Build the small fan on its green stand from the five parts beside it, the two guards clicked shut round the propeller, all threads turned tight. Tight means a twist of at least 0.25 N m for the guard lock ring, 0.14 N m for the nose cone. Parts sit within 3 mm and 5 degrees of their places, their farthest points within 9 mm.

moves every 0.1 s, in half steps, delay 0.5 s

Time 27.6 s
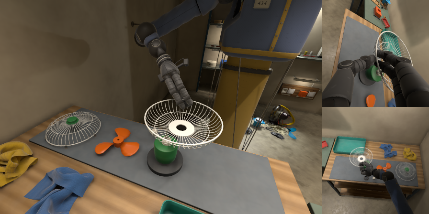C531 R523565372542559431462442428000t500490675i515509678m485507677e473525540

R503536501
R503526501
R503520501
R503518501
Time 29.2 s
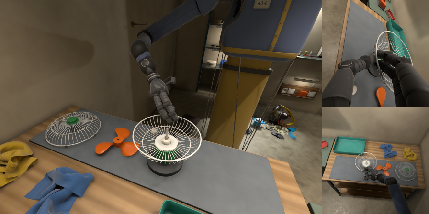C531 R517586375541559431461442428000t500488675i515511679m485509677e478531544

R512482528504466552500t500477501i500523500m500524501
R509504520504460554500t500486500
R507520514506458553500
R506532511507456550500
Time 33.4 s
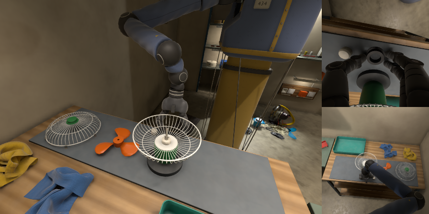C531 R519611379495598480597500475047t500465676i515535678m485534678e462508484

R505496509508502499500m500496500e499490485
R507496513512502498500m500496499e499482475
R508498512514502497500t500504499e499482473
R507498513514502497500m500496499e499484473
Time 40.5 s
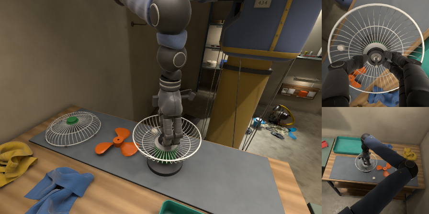C531 R511584347500600500507500400039t500470676i515530678m485531678e467475443

R507498502500514500500t500499500i500501500m500501500e502492493
R507498502500502500500t500497500i500502500m500502500
R507500502500488500500t500496500i500503500m500502500e501490496
R503500503500456500500m500502500
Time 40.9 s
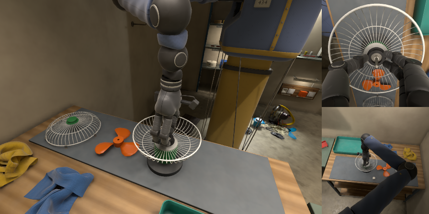C531 R511584347500600500440500420039t500470676i515531678m485532678e467478443

R503498501499428498500e501484496
R501496502499414498500
R500496500500406500500
R499498503500404500500t500498500m500499500e501486496
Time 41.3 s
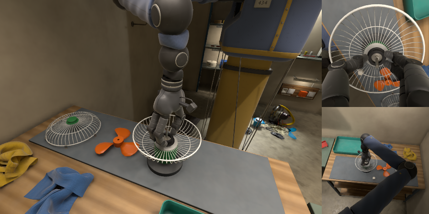C531 R512584347500600500430500429044t500468676i515534678m485535678e467476443

R500496500499404498500
R500496500499406498500t500498500e501480496
R500498500500406500500
R500496500498406501500
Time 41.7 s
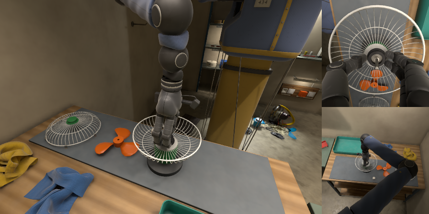C531 R512585347500600500478500403048t500466676i515536678m485537679e467472442

R503496501498404501500e502482493
R503498501500406500500
R502496499499404498500
R502496499499406498500e504478492
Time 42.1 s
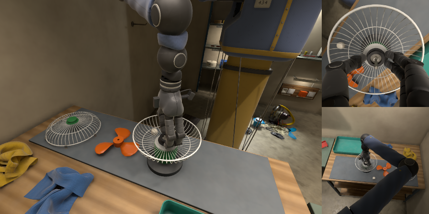C531 R511585347500600500548500413050t500464676i515536678m485536679e467467441

R502496499498406501500
R504496499498404501500
R504498501500404500500
R504496499499406498500e505478490
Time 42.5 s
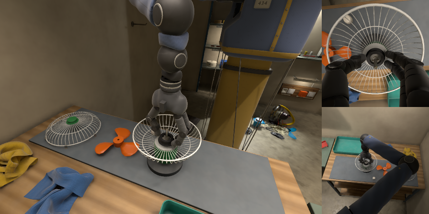C531 R511585347500600500595500468050t500463676i515536678m485536679e468463440

R504496499499406498500
R503496501498404501500
R503498501498406501500
R505496502499410498500
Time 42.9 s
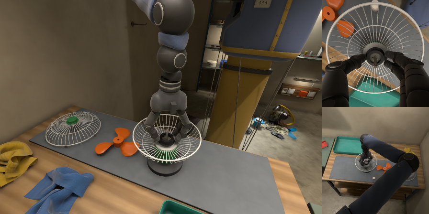C531 R511585347500600500592500540050t500463676i515536678m485536679e469458438

R504496501499414498500
R504496501498414501500
R505498502498410501500
R505496502499406498500
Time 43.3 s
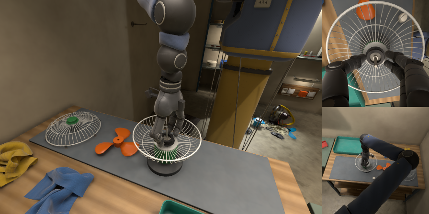C531 R511585346500600500542500591050t500463676i515536678m485536679e470453436

R503496503499406498500
R503498503500406500500e509476488
R503496501498406501500
R503496501497406499500
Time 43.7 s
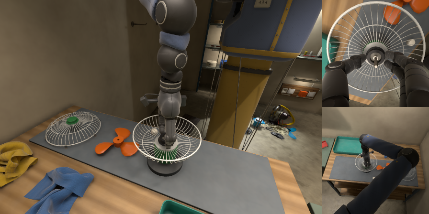C531 R511585346500600500476500597050t500463676i515536678m485536679e471449434

R503498503499404498500e514474485
R503496501500406500500t500503500i500496500m500496500
R503496501500428500500t500505500i500495500m500494500
R503496503500458500500i500495500m500494500
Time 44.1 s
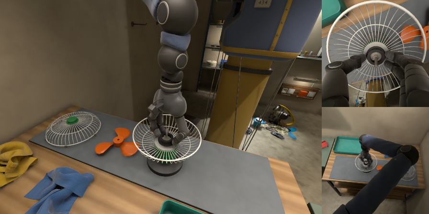C531 R512585347500600500417500556050t500463676i515536678m485536679e473444432

R503496503500482500500t500504500i500500499m500499499
Rt500502500i500497499m500497499
Rt500508498i500491498m500492498
Rt500514496i500486497m500487497
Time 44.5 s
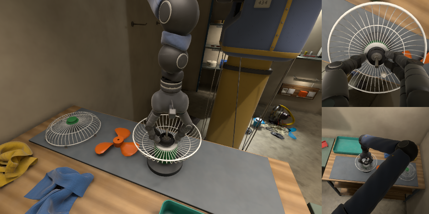C531 R512585347500600500401500489047t500465676i515535678m485534679e475438430

R504496501500504500500t500516495i500484496m500485496
R504496501500538500500t500516495i500484496m500485496
R504496499500576500500t500516495m500484496
R504496499501594502500
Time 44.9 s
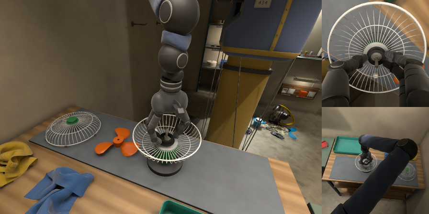C531 R512585347500600500403500476042t500469676i515534678m485532678e475437430

R503496497501600502500e490534508
R503496497500600500500
R503496497501598502500
R503496497501598502500e495530504
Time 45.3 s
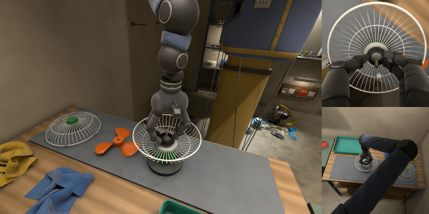C531 R512585347500600500400500504039t500470676i515532678m485531678e474440431

R501496497501598502500
R501496497501598502500
R499496498501598502500
R499496498501598502500e493528509
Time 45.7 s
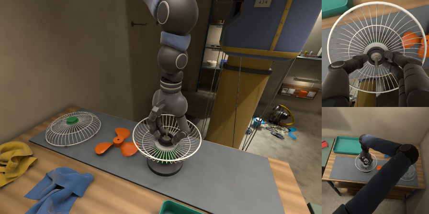C531 R512585346500600500430500572039t500470676i515532678m485531678e472447433

R500496500501598502500
R500496500501598502500
R500496500501598502500e496526508
R501496502501598502500
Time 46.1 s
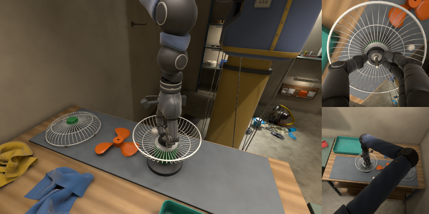C531 R511585346500600500498500600039t500470676i515532678m485531678e470453435

R501496502501598502500e498520505
R501496502502596499500
R501496502502598499500
R501496504501596502500
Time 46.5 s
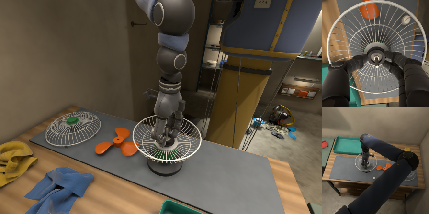C531 R511585346500600500567500575039t500470676i515532678m485531678e469459437

R501496504501594502500e499520503
R503496503503594501500
R503496503502592499500
R503496503500594500500e498522507
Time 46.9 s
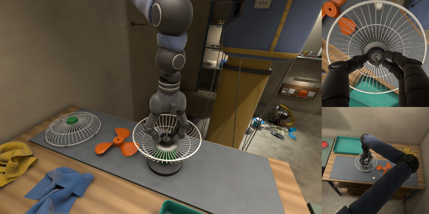C531 R510585346501600500600499509039t500470676i515532678m485530678e468464439

R504496505501592502500
R505496502501592502500
R505496502502592499500e501518502
R507496502502592499500
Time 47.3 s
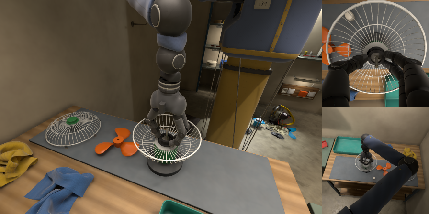C531 R510585347500600500581500441039t500469676i515532678m485530678e467468441

R507496502500594500500
R507496502500594500500
R507496502501594502500e503518501
R508496499503594501500
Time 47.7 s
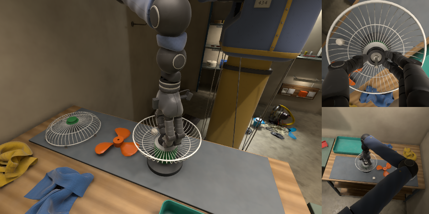C531 R510585347500600500523500403039t500469676i515532678m485530678e467472442

R508496499502572499500t500509497i500493498m500493498e502510499
R506496500500536500500t500501500i500500501m500499500e499492498
Rt500498500i500501500m500501500
Rt500497500i500502500m500503500
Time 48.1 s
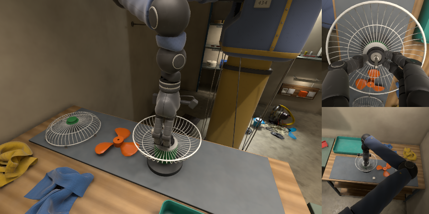C531 R511586347500600500453500412039t500469676i515532678m485530678e467476443

R504498501499480498500t500496500i500503500m500504500e499486498
R503498501499444498500i500503500
R501496502500420500500e499480498
R499498504500412500500i500500499m500501500
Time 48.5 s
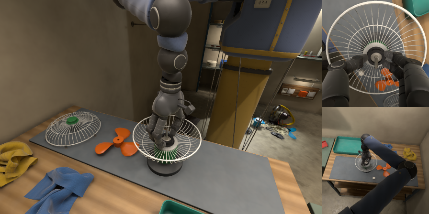C531 R511585347500600500426500433042t500468677i515533679m485531679e467475442

R500496500497408499500e499480498
R500496500497408499500t500499500
R500496500500408500500
R500496500500406500500m500500499e503482490
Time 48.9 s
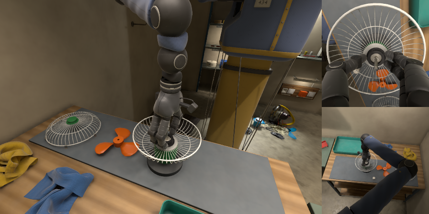C531 R511586347500600500455500411049t500464677i515536679m485535679e467472441

R502496499500406500500
R502496499500404500500
R502494499497404499500e502482493
R503498501499402498500
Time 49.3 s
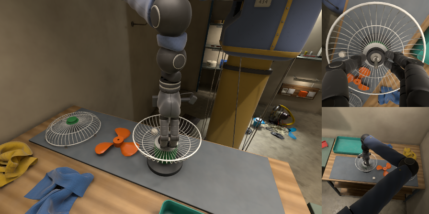C531 R511586347500600500524500403049t500463677i515535678m485536679e467468441

R504496501500404500500e506480487
R504496499498406501500
R502496499497404499500
R503496501499402498500e504478492
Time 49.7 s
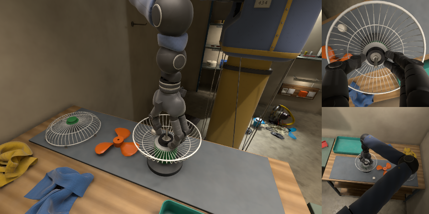C531 R510585347500600500583500444050t500463677i515535678m485535678e468463439

R503498501500406500500
R504496499498412501500
R503498501500414500500
R503496501500410500500
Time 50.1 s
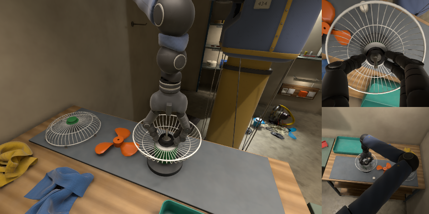C531 R511585346500600500599500515050t500463677i515535678m485535678e469458438

R504496499497406499500
R504496501499404498500
R505496502499402498500
R504496501498402501500e509476488
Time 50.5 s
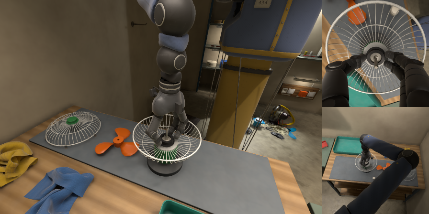C531 R511586346500600500566500575050t500463677i515535678m485535678e470453436

R503496503498404501500
R505496502499404498500
R505498502499404498500e512478485
R503498501499402498500
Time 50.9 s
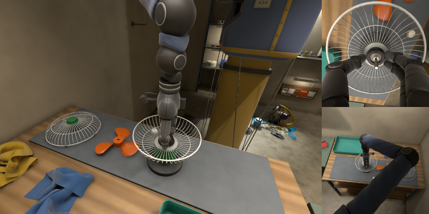C531 R511585346501600500498500600050t500463677i515535678m485535678e471449434

R503496501497404499500
R503496503498404501500e515472484
R503496503498402501500
R503496501499408498500t500503500i500497500m500497500
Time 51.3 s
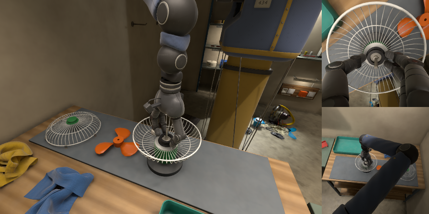C531 R511586346500600500431500572050t500463677i515535678m485535678e473443431

R501496502499432498500t500505500i500496500m500496500e504496494
R503496503500460500500t500505500i500496500m500496500e493518505
R503498503500482500500t500505500i500496500m500496500
Rt500501500i500501500m500501500
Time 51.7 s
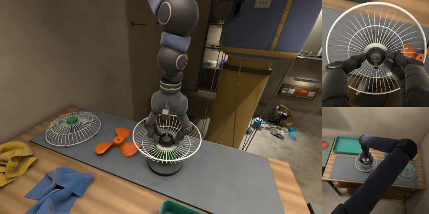C531 R511585346500600500400500506050t500463677i515535678m485535678e476436428

R502496499t500506498i500496499m500496499
Rt500513496i500491498m500491498
Rt500518494i500486497m500487497
hold
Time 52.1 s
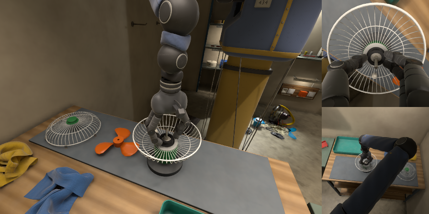C531 R511585347500600500404500471042t500467677i515532678m485532678e476436429

Ri500486497m500487497
hold
hold
R502496499500540500500t500518495
R502496499501582502500
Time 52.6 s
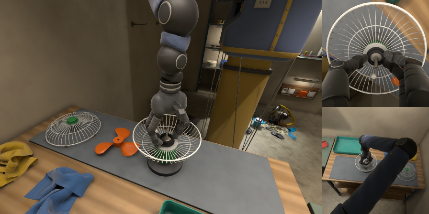C531 R511585347500600500404500471040t500469676i515531678m485531678e476436429

R501496497501598502500
R501496497500600500500
R499496498500600500500e488534513
R499496498501602502500
R499496498501600502500
R499496498501598502500
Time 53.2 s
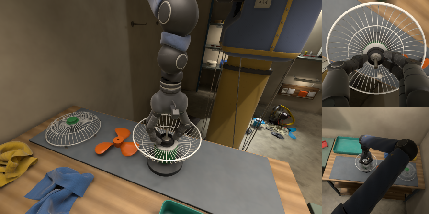C531 R511585346500600500400500510039t500469676i515531678m485530678e474441431

R498496501501598502500e493528509
R498496501500600500500
R498496501500600500500
R498496501501600502500
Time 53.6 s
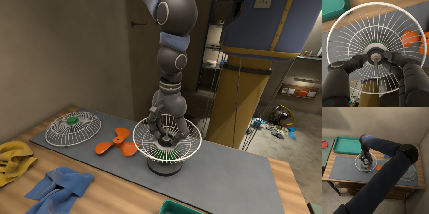C531 R511585346500600500435500576039t500469676i515531678m485530678e471448434

R499496503503598501500e497522503
R499496503503598501500
R499496503501596502500
R501496504501596502500
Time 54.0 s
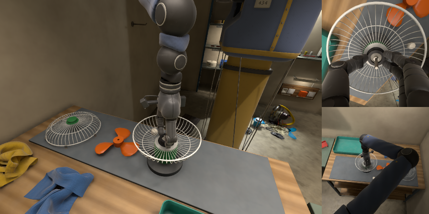C531 R511585346501600500505500600039t500469676i515531678m485531678e469454436

R501496504501594502500e498522505
R501496504501596502500
R503496503502594499500
R503496503502594499500e498522507
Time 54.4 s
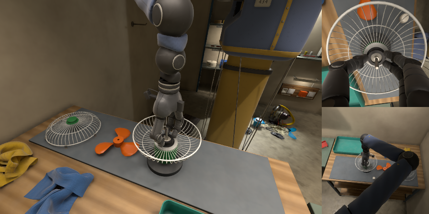C531 R510586346500600500572500570039t500470676i515531678m485531678e468459438

R503496503501594502500
R505496502501594502500
R505496502500594500500e499518503
R504496501500596500500
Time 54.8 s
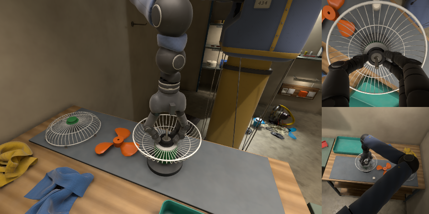C531 R510586347500600500600500504039t500470676i515531678m485531678e468464440

R504496501503594501500
R504496501503594501500
R504496501501594502500
R504496499500594500500e501516502
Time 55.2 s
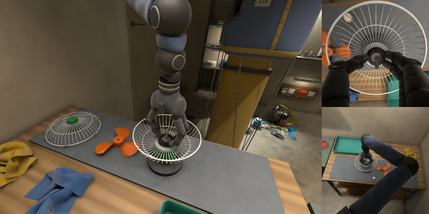C531 R510586347500600500578500438039t500470676i515531678m485531678e467468441

R504496499500594500500
R504496499501594502500
R504496499501592502500
R503496497501576502500t500509497i500493498m500493498e502508499
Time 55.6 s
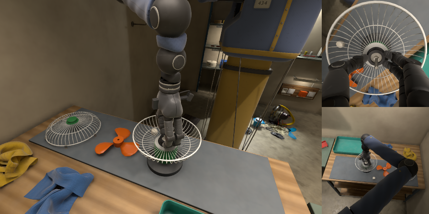C531 R511586347500600500517500401039t500469676i515531678m485531678e467473442

R504496499500540500500t500501500i500499500m500499500e501494497
R504496499500512500500t500499500i500502500m500502500
Rt500498500i500503500m500503500
R503496501500484500500t500498500i500504500m500504500e500480494
